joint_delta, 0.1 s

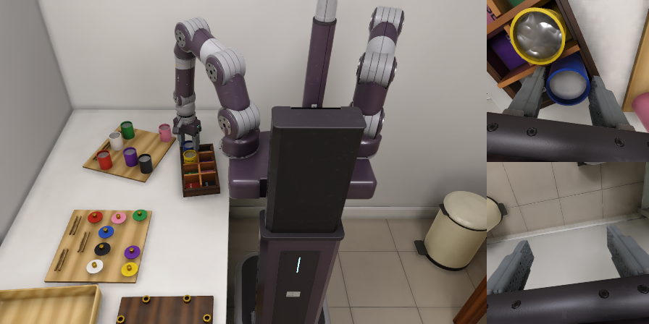R joints 19 8 43 116 0 14 -19, 310 -274 112, 0 0 -100, 0 100 0, 94. L joints 40 23 40 106 -3 11 -65, 291 383 65, -2 0 -100, 48 88 -1, 55. Torso joints 717. Base. Camera -930 191 1072, 74 -1 -67, -1 -100 1

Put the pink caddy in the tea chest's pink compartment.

L500491496505501507499508 B500500500
